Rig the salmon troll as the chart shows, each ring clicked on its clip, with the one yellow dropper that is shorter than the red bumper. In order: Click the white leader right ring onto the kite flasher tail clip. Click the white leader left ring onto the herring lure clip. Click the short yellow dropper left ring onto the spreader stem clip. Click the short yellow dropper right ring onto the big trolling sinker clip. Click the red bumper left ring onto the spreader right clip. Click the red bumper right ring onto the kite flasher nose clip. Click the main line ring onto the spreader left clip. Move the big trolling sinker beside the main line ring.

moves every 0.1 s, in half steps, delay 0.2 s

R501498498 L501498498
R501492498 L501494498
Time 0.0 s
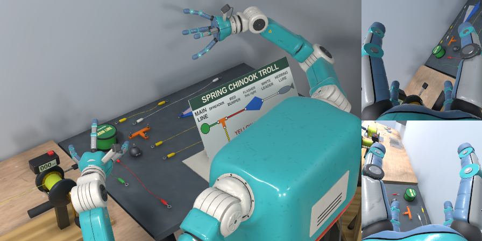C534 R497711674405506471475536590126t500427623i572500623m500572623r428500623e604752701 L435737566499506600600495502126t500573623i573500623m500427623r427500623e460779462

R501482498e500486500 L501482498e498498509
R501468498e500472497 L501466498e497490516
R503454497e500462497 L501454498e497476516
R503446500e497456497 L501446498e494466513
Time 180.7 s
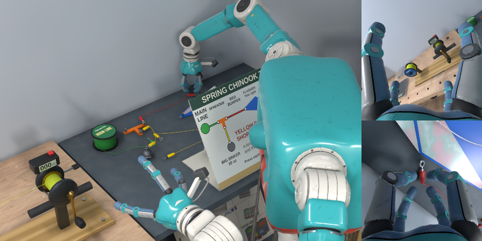C534 R497803742500600497429497430026t500480623i520500623m500520623r481500623e548710710 L473705486436507577576495564126t500573623i573500623m500427623r427500623e551754427

R501508498496488499500
R500512500497492501500
R500514500
R500512500
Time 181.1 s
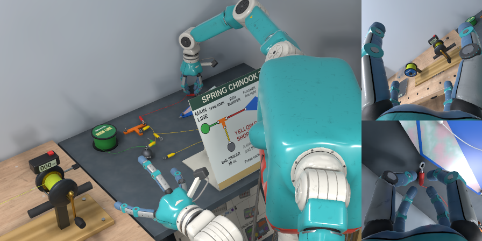C534 R497805742500600494434496425026t500480623i520500623m500520623r481500623e548712710 L473705486436507577576495564126t500573623i573500623m500427623r427500623e551754427

R501510498
R501508498
hold
hold
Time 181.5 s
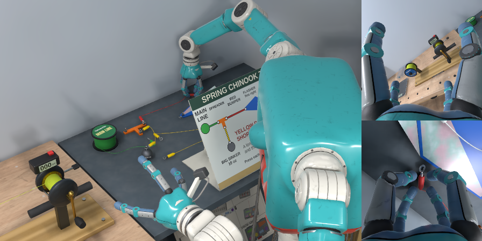C534 R497808741500600494434495425026t500480623i520500623m500520623r481500623e547714710 L473705486436507577576495564126t500573623i573500623m500427623r427500623e551754427

hold
Rt500504500i495500500m500495500r504500500
hold
Rt500505500i495500500m500495500r504500500
Rt500505500i495500500m500494500r505500500
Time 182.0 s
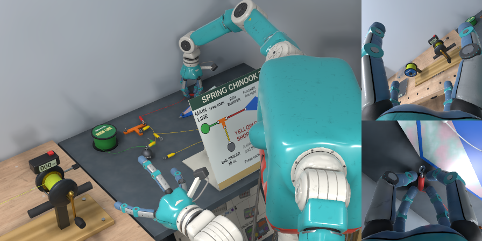C534 R497808741500600494434495425022t500482623i518500623m500518623r482500623e546714710 L473705486436507577576495564126t500573623i573500623m500427623r427500623e551754427

Rt500504500i495500500m500495500
Rt500499500i499500500m500494500r505500500
Rt500504498i494500497m500493497r506500497
Rt500507497i491500495m500491495r508500496
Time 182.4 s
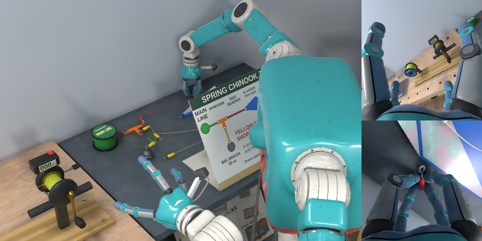C534 R497808741500600494434495425014t500486624i514500624m500513624r486500624e546714710 L473705486436507577576495564126t500573623i573500623m500427623r427500623e551754427

hold
Rt500504498r507500496
Rt500504497i492500496m500492495r508500495
Rt500505497i491500495m500490494r510500494
Rt500506497i489500494m500489494r511500494
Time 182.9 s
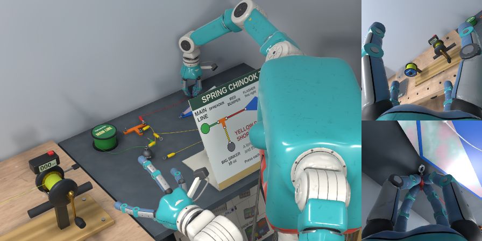C534 R497808741500600494434495425009t500489622i512500622m500511623r487500623e546714710 L473705486436507577576495564126t500573623i573500623m500427623r427500623e551754427

R503496499507498500500t500507497i488500494m500488494r512500494
R501492498523496501500t500507496i487500493m500487492r513500493
R501490496537496506500t500508496i486500492m500486492r515500492
R503492492544496506500t500509495i485500491m500484491r516500491
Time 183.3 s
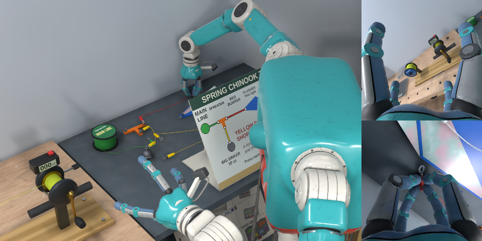C534 R497808741500600496435497424008t500489622i512500622m500511623r487500623e547714710 L473705486436507577576495564126t500573623i573500623m500427623r427500623e551754427

R504494491549496506500t500510494i484500490m500483490r517500490e508466498
R501498491552494506500t500511494i483500489m500482489r518500489e499480497
R498500492552494506500t500512493i481500488m500481488r519500488e496504499
R499502494549496506500t500513492i480500487m500480486r520500487
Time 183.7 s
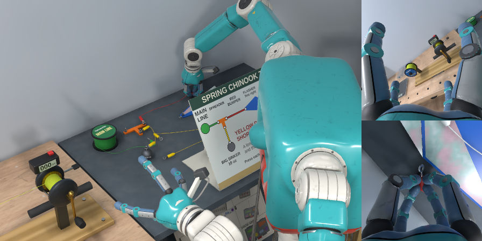C534 R497807741497596527437519425008t500489622i511500622m500511623r487500622e550706711 L473705486436506577576495564126t500573623i573500623m500427623r427500623e551754427

R499502497543496505500m500479486r521500487
R499502497527498503500t500511493i482500488m500482488r518500488
R501500498512500501500t500504497i492500495m500492495r509500495
R502498501504500501500t500496501i503500500m500503500r499500500
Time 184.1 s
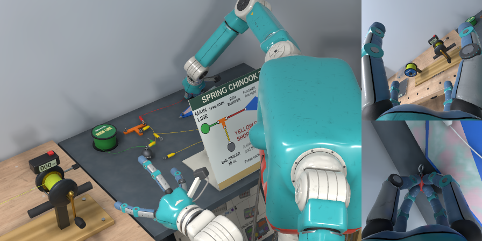C534 R497807740491581558439541433008t500489622i511500622m500511622r487500622e549708710 L473705486436507577576495564126t500573623i573500623m500427623r427500623e551754427

Rt500494502i506500501m500507501r495500501
R500498500t500493502i507500502m500507501r495500501
Rt500496501i505500501
Rt500499500i504500501
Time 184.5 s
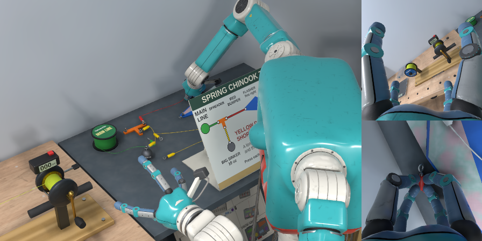C534 R497808740490578562438545435014t500486623i513500622m500513622r486500622e548709710 L473705486436507577576495564126t500573623i573500623m500427623r427500623e551754427

Ri504500501m500504501
R501494498494500498500t500498500i507500501m500507501r498500500
R501486498485500497500i507500501m500507501r498500500
R502482501469500496500
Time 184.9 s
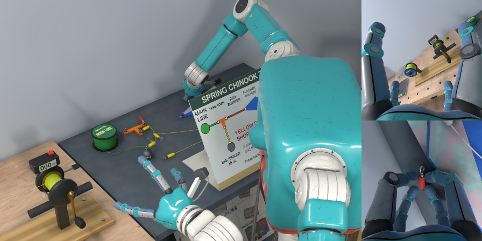C534 R497807740490578562438545435020t500482623i516500623m500516622r482500623e548709710 L473705486436507577576495564126t500573623i573500623m500427623r427500623e551754427

R502484504454500493500i500500499m500501500
R502486508447500493500i498500500m500498500
R498488511445500492500i498500500e506504502
R498490511447500493500e498524503
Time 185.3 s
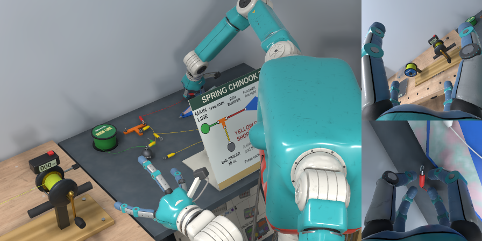C534 R497805740494589544440532427029t500480623i522500623m500522623r481500623e551705711 L473705486436506577576495564126t500573623i573500623m500427623r427500623e551754427

R499494509451500494500e489536502
R498492511457500495500e483542500
R498494506471498497500e485530497
hold
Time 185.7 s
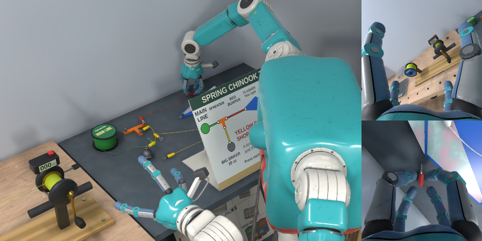C534 R497804741499600508440506420027t500480623i520500623m500520623r480500623e551708711 L473705486436507577576495564126t500573623i573500623m500427623r427500623e551754427

hold
hold
R499506502
R496516502503502499500
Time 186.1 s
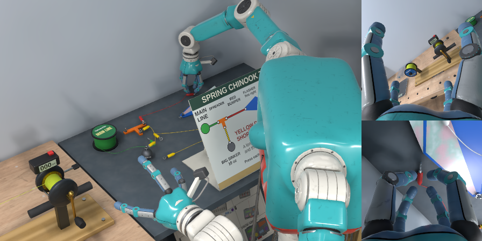C534 R497803742500600495441496419027t500480623i520500623m500520623r480500623e549712711 L473705486436507577576495564126t500573623i573500623m500427623r427500623e551754427

R496518502
R499514502
R501512498
R501508498
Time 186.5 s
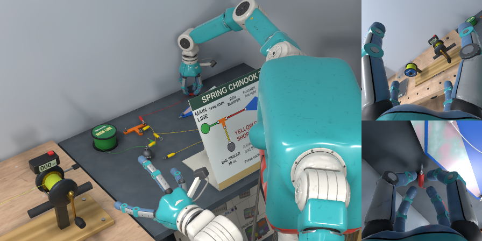C534 R496806742501600496440497420027t500480623i520500623m500520623r480500623e547714710 L473705486436507577576495564126t500573623i573500623m500427623r427500623e551754427

hold
hold
R502498501
hold
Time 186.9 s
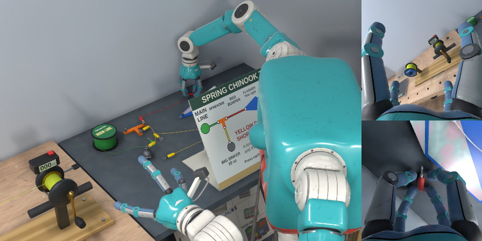C534 R496808742501600496440497420027t500480623i520500623m500520623r480500623e547716710 L473705486436507577576495564126t500573623i573500623m500427623r427500623e551754427

Rt500505500i495500500m500495500r505500500
Rt500506500
Rt500506500i494500500m500494500r506500500
Rt500506500i494500500m500494500r506500500
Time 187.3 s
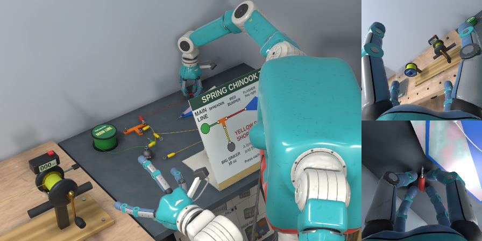C534 R496808742501600496440497420022t500483624i518500624m500518624r482500624e547716710 L473705486436507577576495564126t500573623i573500623m500427623r427500623e551754427

Rt500506500i496500500m500494500r506500500
Rt500502499i497500499m500498499r503500499
Rt500508495i487500493m500488493r512500493
Rt500515490i478500486m500479486r521500486
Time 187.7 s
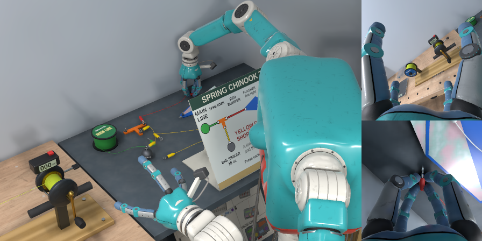C534 R496808742501600496440497420013t500488625i515500625m500514625r486500625e547716710 L473705486436507577576495564126t500573623i573500623m500427623r427500623e551754427

Rt500517489i475500483m500477485r523500484
Rt500514492i479500487m500479487r521500487
Rt500513492i478500486m500478485r522500486
Rt500514491i477500484m500477484r523500484
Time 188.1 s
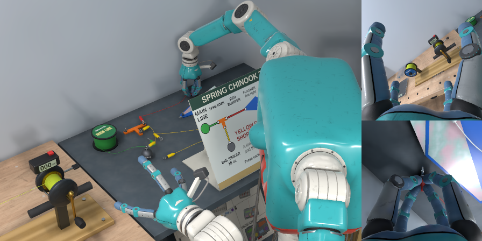C534 R496808742501600496440497420008t500491622i512500623m500512623r489500623e547716710 L473705486436507577576495564126t500573623i573500623m500427623r427500623e551754427

Rt500515491i476500484m500476484
R501498498502500501500
R502494497515500503500
R503490495529500503500
R504490493540500505500
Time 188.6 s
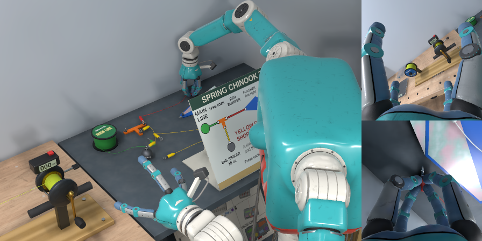C534 R496808742500600498440499420007t500491622i512500623m500512623r489500623e547716710 L473705486436507577576495564126t500573623i573500623m500427623r427500623e551754427

R504494491548500508500
R503496488552500509500
R502498489553500507500e494494498
R501500491550500508500
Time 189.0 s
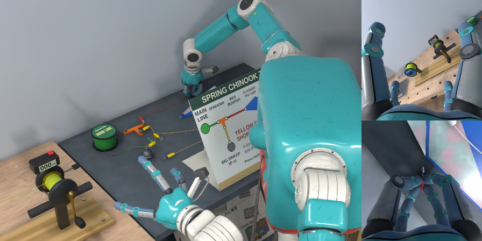C534 R497807741496596529440521423007t500491622i511500623m500512623r489500623e551708711 L473705486436507577576495564126t500573623i573500623m500427623r427500623e551754427

R500504493543500507500
R501504498530500506500t500509494i485500491m500485491r515500491
R500500500515500503500t500502499i497500499m500497499r503500499
Rt500499500i501500500m500501500r499500500
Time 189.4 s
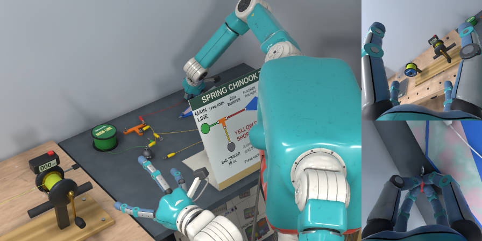C534 R497808740492580559439542433007t500491622i511500622m500512623r489500623e550709711 L473705486436507577576495564126t500573623i573500623m500427623r427500623e551754427

R500498500502500501500t500497500i503500500m500503500r497500500
R502498501t500496500i504500500m500504500r497500500
Rt500495500i504500500r496500500
Rt500496501m500503500r497500500
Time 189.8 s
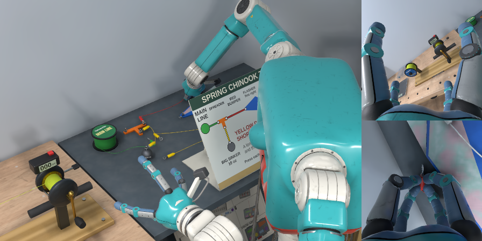C534 R497808740491578562438544435011t500489622i513500622m500513623r487500623e549711711 L473705486436507577576495564126t500573623i573500623m500427623r427500623e551754427

Ri502500500
R501494498496500499500t500496501i505500501m500505501r496500501
R501486498487500498500t500496500i506500501m500506501r496500500
R501482498476500496500t500496500r497500500
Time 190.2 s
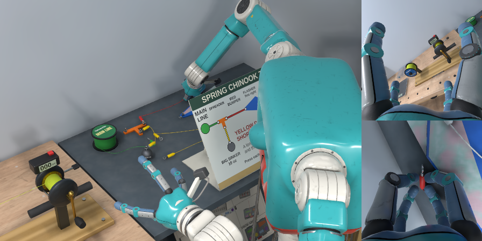C534 R497808740491578562438544435018t500485623i515500622m500516622r484500623e549710711 L473705486436507577576495564126t500573623i573500623m500427623r427500623e551754427

R502484501461500493500i502500500m500501500
R501486506450500492500
R500488510445500492500
R498490511445500492500e499516502
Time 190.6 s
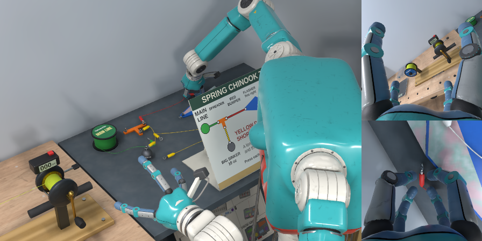C534 R497805740494590543440531427027t500480623i520500623m500521623r481500623e552706711 L473705486436506577576495564126t500573623i573500623m500427623r427500623e551754427

R496492509448500494500e492530502
R501494513453500495500e484536499
R499494509468500498500e481532499
hold
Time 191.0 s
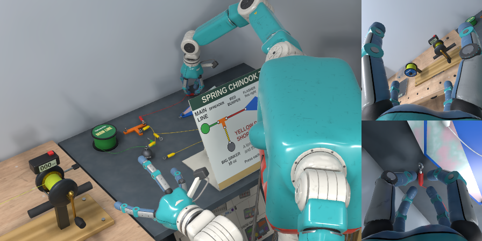C534 R497804741499600506440505420027t500480623i520500623m500520623r480500623e552708711 L473705486436507577576495564126t500573623i573500623m500427623r427500623e551754427

hold
R501498498500498500500
hold
hold
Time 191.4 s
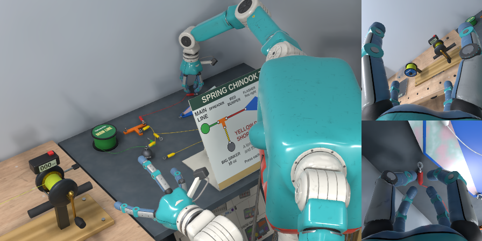C534 R497803742500600496440497420026t500480623i520500623m500520623r480500623e549712711 L473705486436507577576495564126t500573623i573500623m500427623r427500623e551754427

hold
R499506502
R496514502500498500500
R497518501
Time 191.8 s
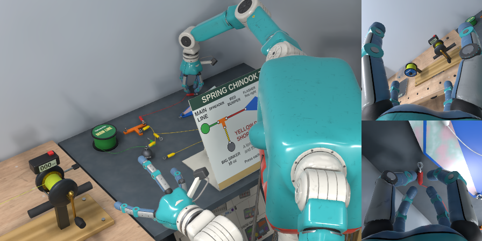C534 R497804742500600496441497420026t500480623i520500623m500520623r480500623e549712711 L473705486436507577576495564126t500573623i573500623m500427623r427500623e551754427

R500516500
R502512501
R502506501
R500502500
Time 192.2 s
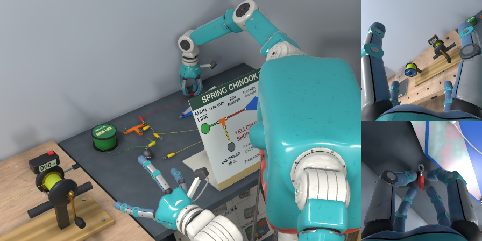C534 R496808742500600496441497419026t500480623i520500623m500520623r480500623e548715710 L473705486436507577576495564126t500573623i573500623m500427623r427500623e551754427

hold
hold
hold
Rt500504500i495500500m500495500r505500500
